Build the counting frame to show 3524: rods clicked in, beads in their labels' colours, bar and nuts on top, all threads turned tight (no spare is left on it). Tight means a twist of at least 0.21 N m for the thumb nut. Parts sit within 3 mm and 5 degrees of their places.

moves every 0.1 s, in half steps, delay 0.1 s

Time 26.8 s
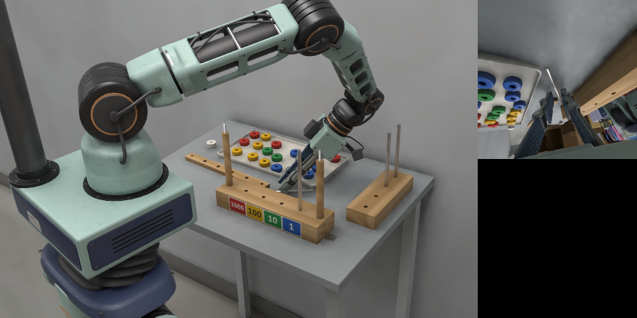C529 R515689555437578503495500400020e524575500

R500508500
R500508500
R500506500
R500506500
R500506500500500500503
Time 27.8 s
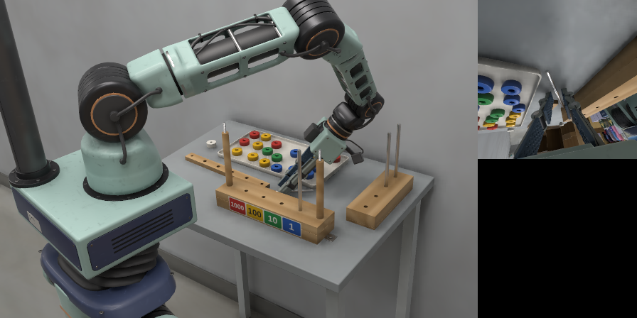C529 R515691555437577503495500400023e524576500

hold
R501500502500500500497
hold
R500500500499500498500
R500500500499500498480
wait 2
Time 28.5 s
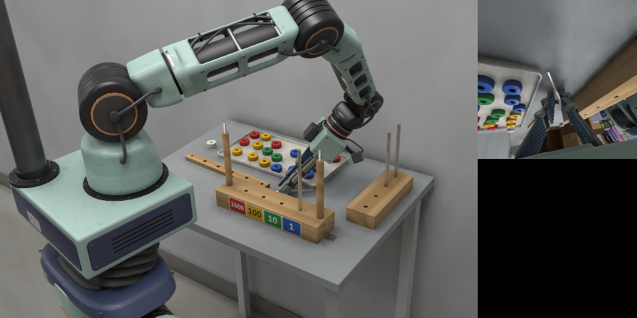C529 R515691555437578503495500400008e524576500

hold
hold
hold
R502486499
R504470500
R507444501
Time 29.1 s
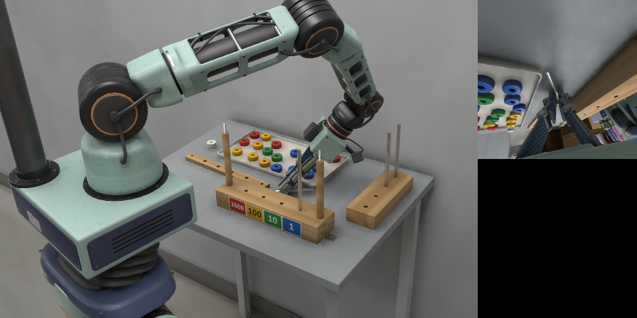C529 R515689555438578503495500400007e523574500

R509426500
R508424498497502499500
R506436499495504496500
R503442501489510488500
R503444501483516482500
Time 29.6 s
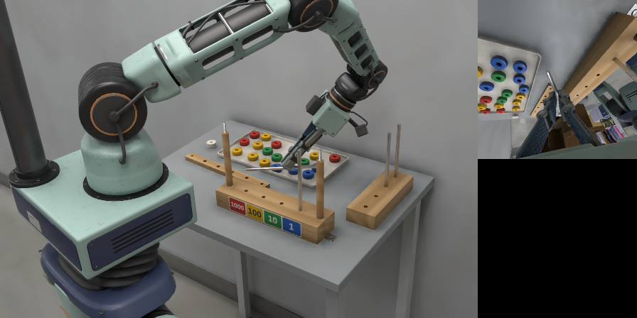C529 R518671555441580503492497400007e518558498

R502442499480518479500e456424508
R502442495477518478500e450428509
R500448491478520476500e445430512
R497456486478520476500
R495468482479518477500
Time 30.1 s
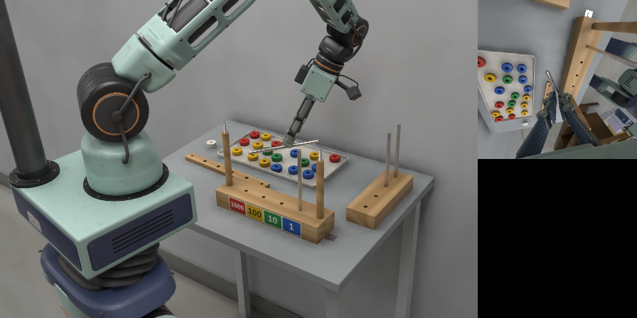C529 R517656554459591495472483406007e504538500

R496480484479518477500
R497488486478520476500
R496492488478520476500
R495492487478520476500
R497494486478520476500
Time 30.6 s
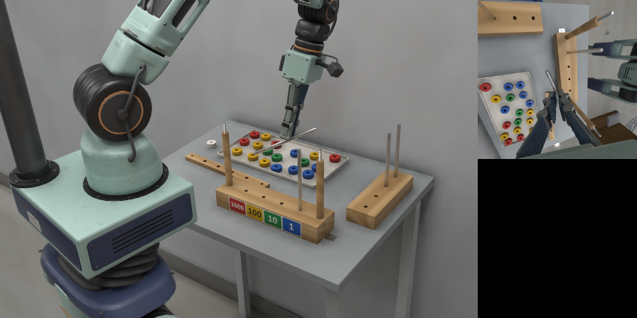C529 R516651550478596482450473418007e492529507

R496494484478520476500
R494496485478520476500
R493496483478520476500
R493498483478518476500
R492498481478518476500
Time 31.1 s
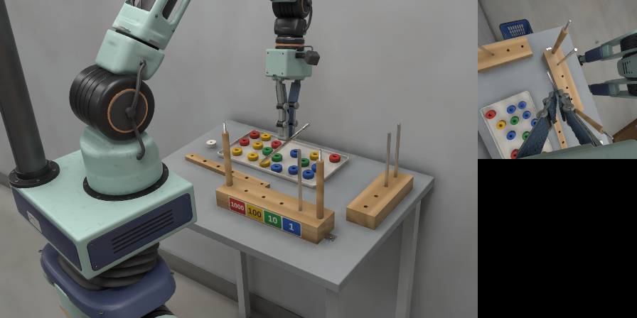C529 R515650545495594465429472435007e482527515

R492498481478520476500
R493498479478520476500e482510530
R493500479479520477500
R491500480479520477500
R492498481478520476500
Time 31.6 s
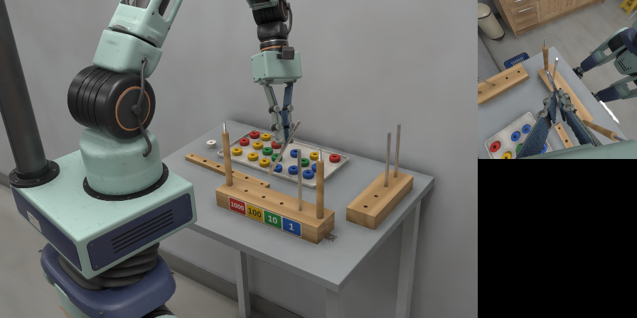C529 R513650540506585447413479456007e476530524

R492500481478520476500
R492502481478520476500
R493502483478520476500
R494504485480518476500
R494510485483514482500
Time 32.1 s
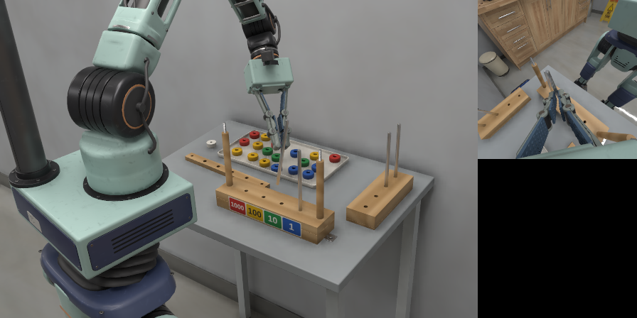C529 R511650535512570429403493477007e472537534

R494516485488510486500
R495524491493506492500
R497526495
R499518498
hold
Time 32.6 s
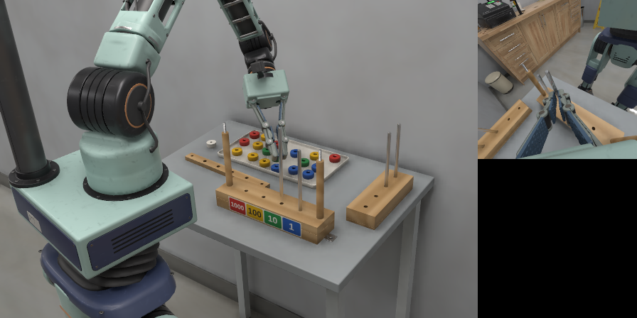C529 R510655532513563423401500484007e472543539

hold
hold
hold
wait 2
R498502501499500498500
R496506502
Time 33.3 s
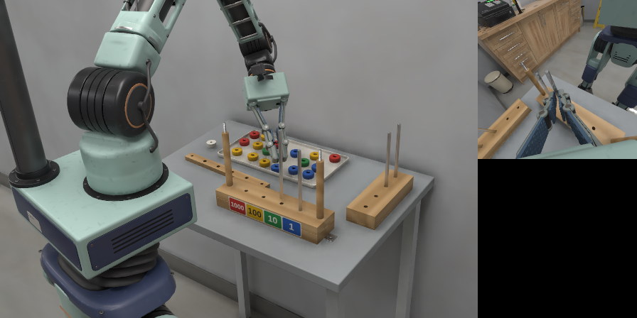C529 R510656532513563423401500484007e472543539

R496508502499500498500
R498510501
R500510500
R500508500
R500508500
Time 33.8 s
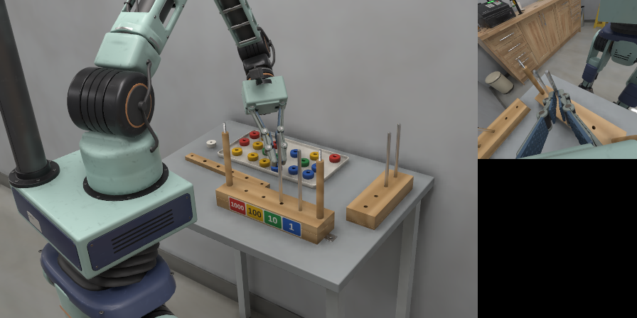C529 R509658533514562423401501484007e472545541

R500510500
R500510500e509506500
R500508500
R502508499502500499500
R502508499
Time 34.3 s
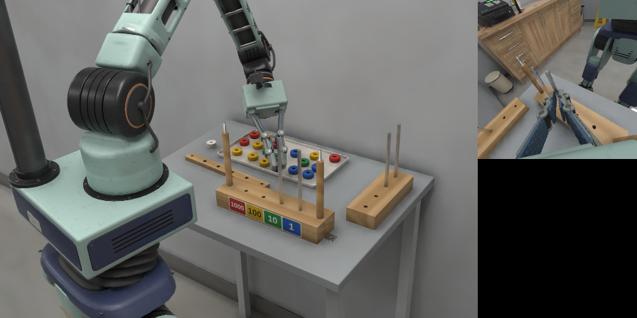C529 R509661533514563423401502484007e473546541

R500508500
R500510500
R500510500
R500508500
R500508500
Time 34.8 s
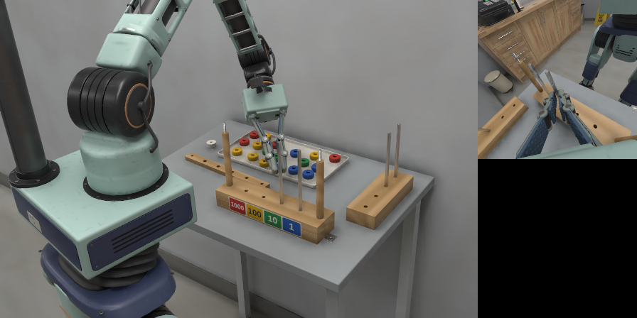C529 R509663532514563423401502484007e474548542

R500508500
R500500500
hold
hold
hold
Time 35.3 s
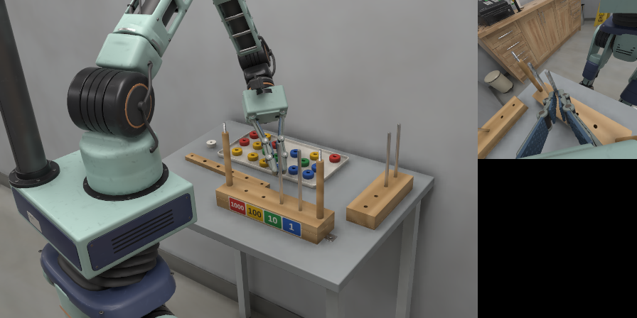C529 R509663532514563423401502484007e474548542

hold
hold
R500500500500500500515
hold
hold
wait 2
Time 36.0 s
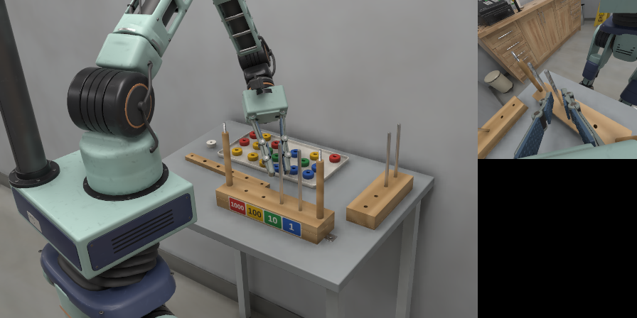C529 R509664532514563423401502484022e474548542

R499494507
R498486517
R494478523
R494468526501498502497
R497466520507492505500
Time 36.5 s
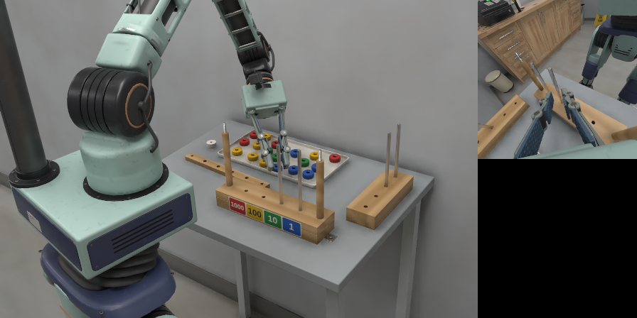C529 R508660536514563423401502483022e472546542

R500468509516486509496
R501466497521482514500
R502464495524480514500
R502462492525478516497
R504462491525478516494
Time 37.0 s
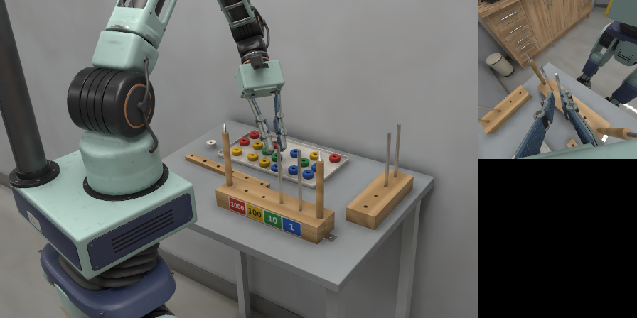C529 R509650537518577438405496468014e469529527

R504462491525478516500
R501464490525478516500
R502470487525478516500
R503476485525478516500
R503482485525478516500
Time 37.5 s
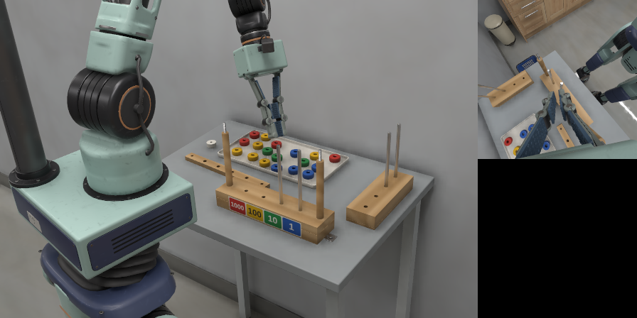C529 R509641534516591462416493447010e465514505

R503488485525480516496
R503494485525480516500
R502498483525478516490
R502500483525478516500
R502500483522480515500
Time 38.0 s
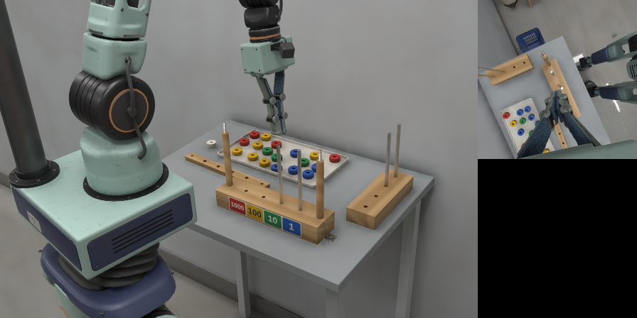C529 R510639530507599487430496429000e462509490

R503502485517484511500
R502502492513490507500
R500500496506494503500
hold
hold
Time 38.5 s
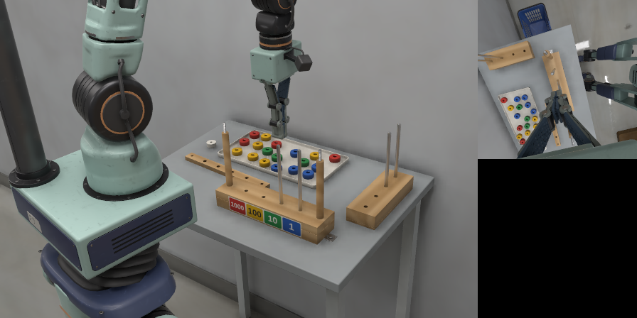C529 R510639527501600500438501422000e461508486

hold
hold
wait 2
R498512492
R497522486
R499522489
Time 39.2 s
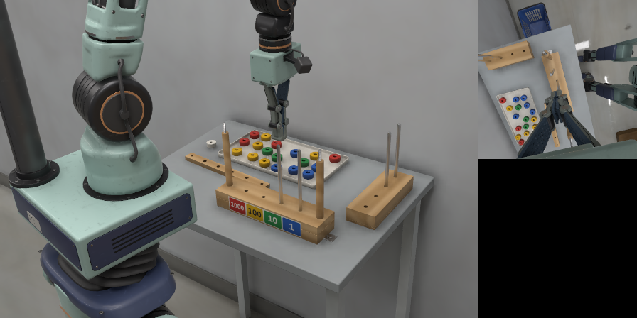C529 R510641526501600500438500422000e462508487

R498514496
R501510506
R504508512
R502514508
R499518503
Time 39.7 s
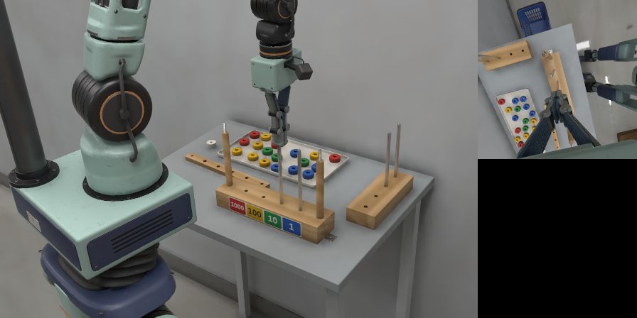C529 R511643527501600500438501422000e464509488

hold
hold
R498504501
R500488500
R503460501
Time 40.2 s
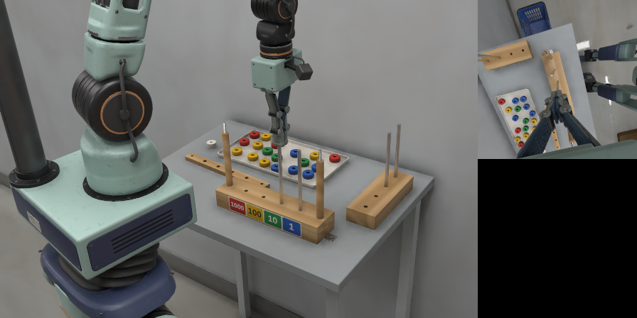C529 R511642527501600500438500422000e464509488

R513440502
R540452510
R569476518
R589494522499500503500
R600500526
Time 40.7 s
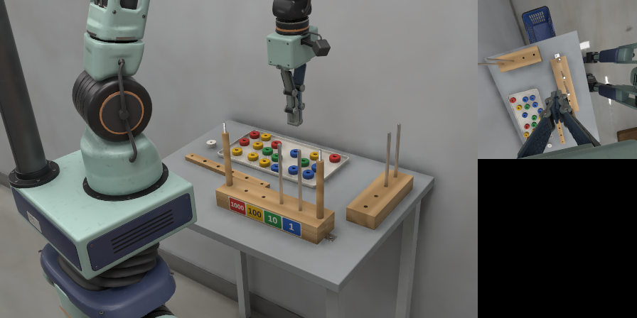C529 R524633530500600500438500422000e467510489

R603502526e576534523
R603504526501500497511
R605504525
R603506526502500499521
R603506526
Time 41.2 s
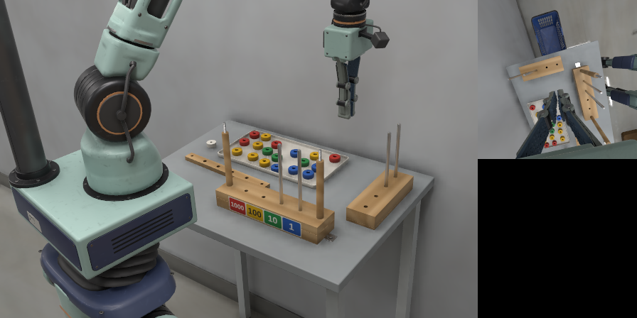C529 R552633537499600500438499422018e488522496

R599510524501500497508
R583522519
R563534516
R534534509
R511528503
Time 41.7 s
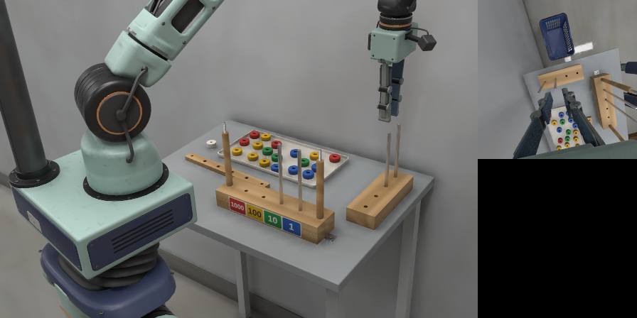C529 R572640542499600500438499422026e502536501

R500516500
hold
R500500500500500500500
hold
hold
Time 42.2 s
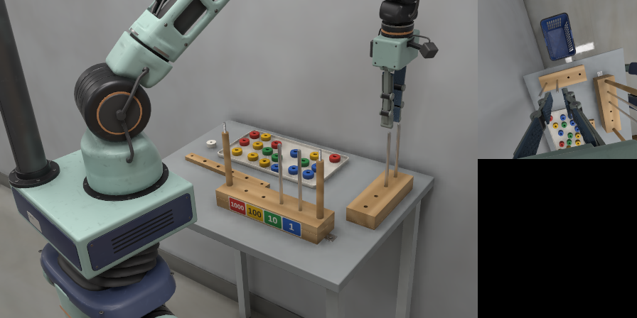C529 R572642542500600500438500422026e503537502

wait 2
R500510500
R500524500
R499542503
R499550503
R500544500
R500530500
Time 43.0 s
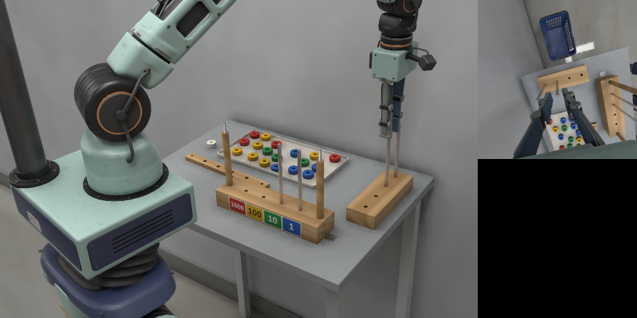C529 R572651542500600500438500422026e505541503

R500514500
R500504500
hold
R500500500500500500474
R500500500
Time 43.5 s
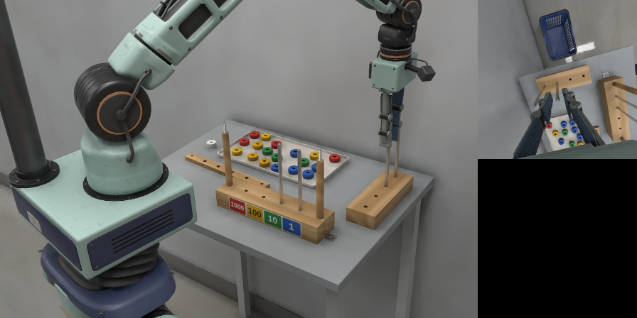C529 R572654542500600500438500422024e506541504

hold
hold
hold
hold
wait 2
R500486500
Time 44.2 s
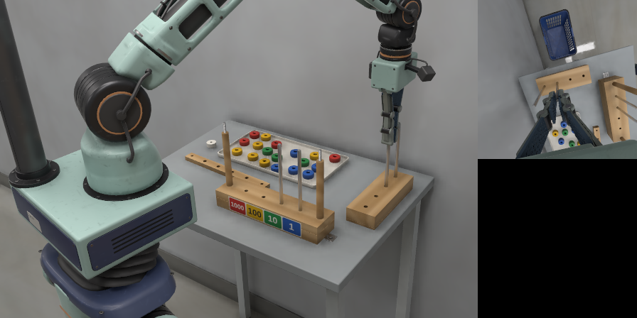C529 R572654542500600500438500422007e506541504

R500470500
R500444500
R497426499e483472484
R483424498
R461438496
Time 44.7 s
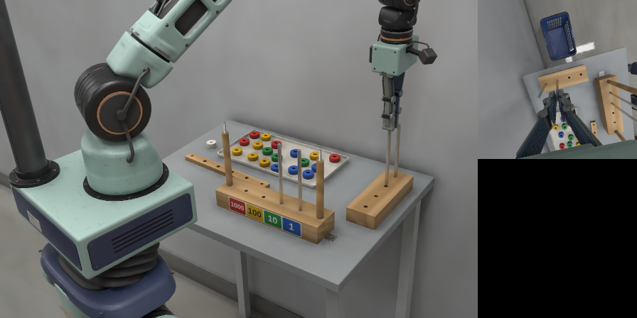C529 R572640542500600500438500421007e501534501

R431466494
R407488491
R394498489
R393498487
R393500487
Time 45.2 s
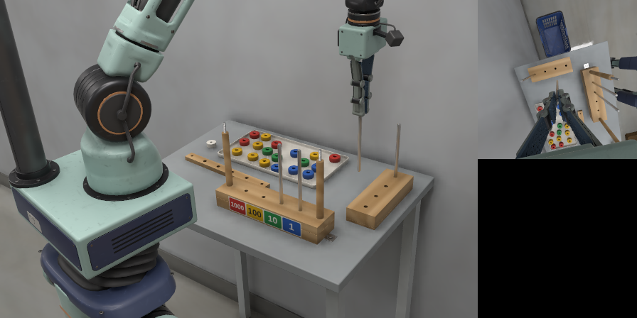C529 R549634540501600500438501422007e484519496

R394500489
R392500490
R391498488
R393498487
R396502488
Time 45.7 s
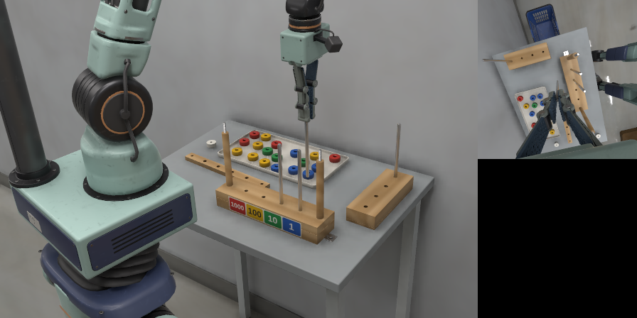C529 R520634537501600501438501422007e465510490

R410510489
R428516493
R458522498
R484526500
R498518501
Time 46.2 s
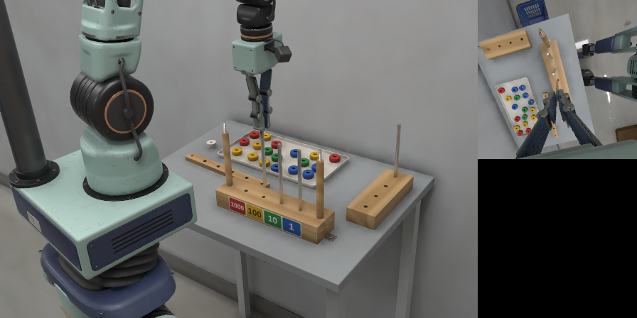C529 R501638535500600500438500422007e458508488

hold
hold
hold
hold
hold
hold
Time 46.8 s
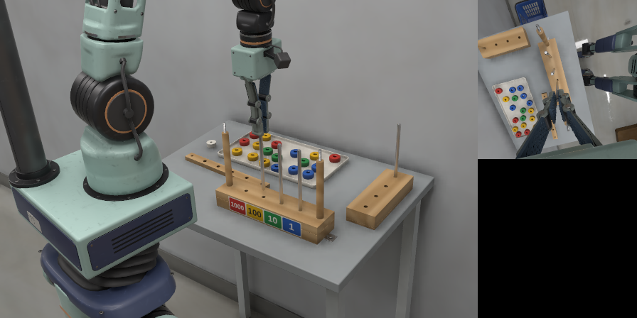C529 R501640535500600500438500422007e459508488

R500502500
R500508500
R500510500
R500512500
R500512500
R500512500
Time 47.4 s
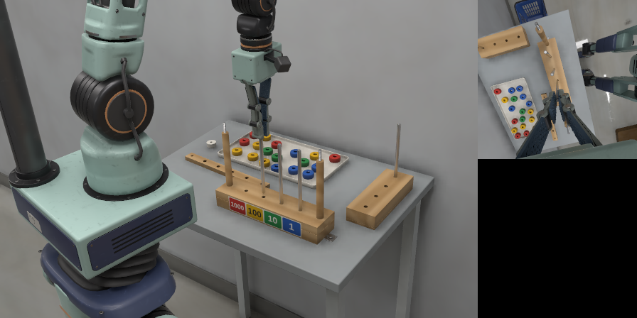C529 R501642535500600500438500422007e461509490

R500510500
R500510500
R500510500
R500512500
R500512500
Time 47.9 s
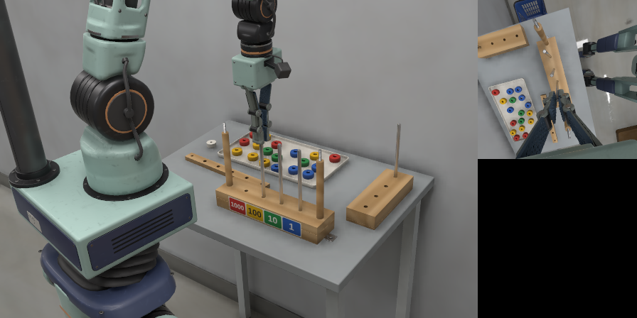C529 R501645535500600500438500422007e463509491

R500512500
R498510501
R498510501
R500510500
R500512500
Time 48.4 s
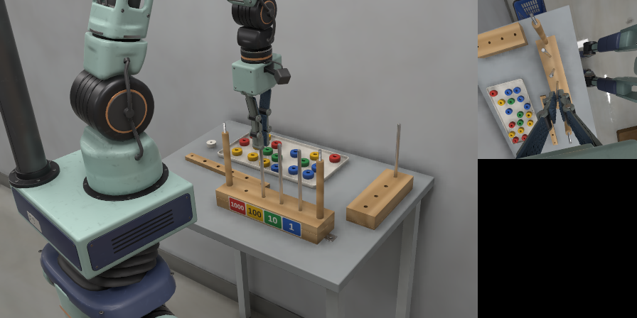C529 R501648535500600500438500422007e465510493

R500512500
R500500500
hold
hold
hold
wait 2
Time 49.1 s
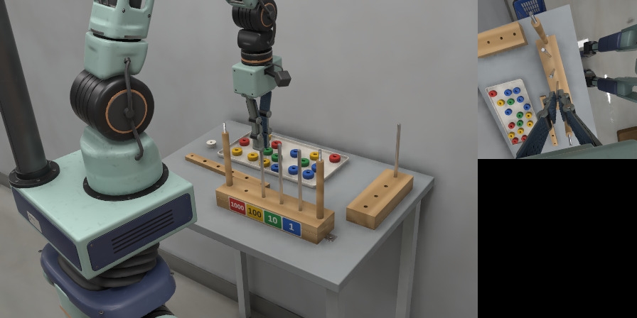C529 R501649535500600500438500422007e465511493

R500500500500500500510
hold
hold
hold
hold
R500494500
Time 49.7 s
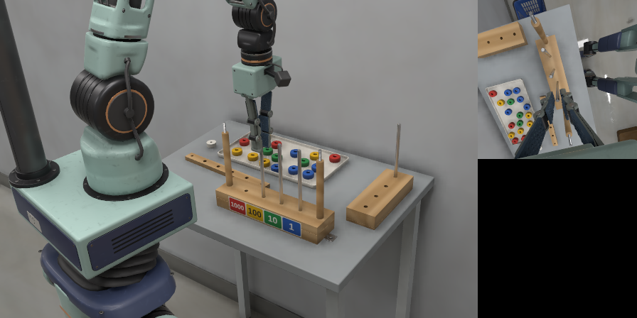C529 R501649535500600500438500422017e465510493

R500488500
R500476500
R500466500
R500466500
R500474500
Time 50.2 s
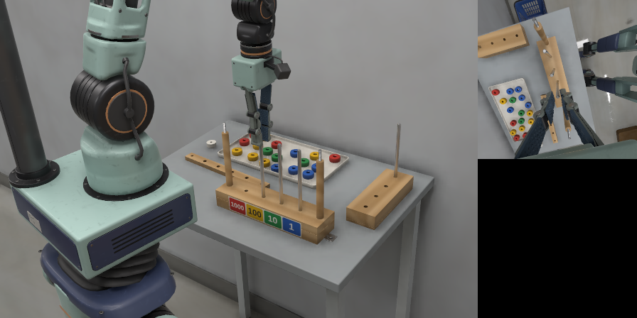C529 R501643535500600500438500422017e460509490

R500486500
R500496500
hold
R502500499500500500483
hold
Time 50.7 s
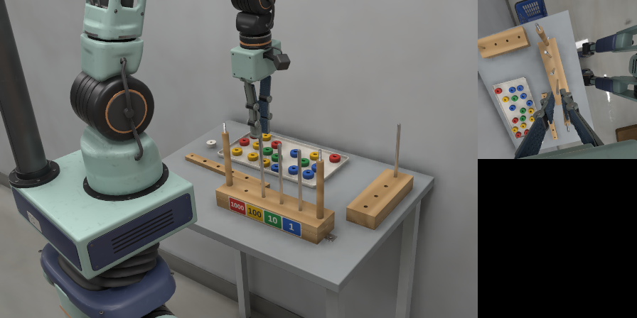C529 R501640535500600500438500422016e459508489

R500500500
hold
hold
R500506500
R500512500
